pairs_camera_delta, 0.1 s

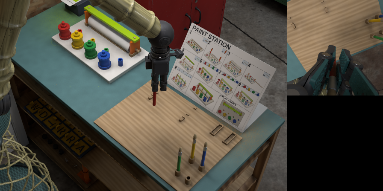R 55 -38 1532, 0 69 73, 8 73 -68, 11. Base. Camera 1407, 0 -68 -73

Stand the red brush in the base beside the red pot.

position x=-28 y=-32 z=+37 rotation rx=+0.4 ry=-0.2 rz=+0.1 grip=-11 | base forward=+0 left=+0 turn_left=+0.0
